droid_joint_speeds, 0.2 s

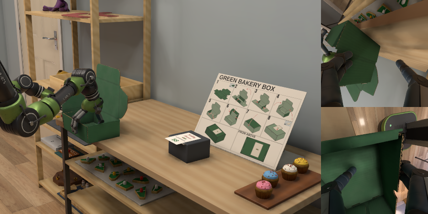R joints -20 17 95 -7 -87 -153, 536 -39 33, -26 11 -96, -96 9 27, 82, tips 0 -51 146, 12 48 147, -12 48 147. L joints 16 -5 107 28 -50 -124, 581 198 69, 53 -74 -42, 68 67 -32, 101, tips 0 59 146, 12 -58 147, -12 -59 147. Torso joints 581. Base. Camera -259 -1477 614, 62 74 -28, 77 -64 1

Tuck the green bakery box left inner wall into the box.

[0.00, 0.00, 0.00, 0.00, 0.00, 0.00, 0.21, 0.000, 0.000, 0.000, 0.000, 0.000, 0.000, 0.000, 0.000, 0.000, 0.16, 0.86, -1.13, 0.92, -0.67, -0.83, 0.20, 0.000, 0.000, 0.000, 0.000, 0.000, 0.000, 0.000, 0.000, 0.000, 0.000, 0.000, 0.000, 0.00]
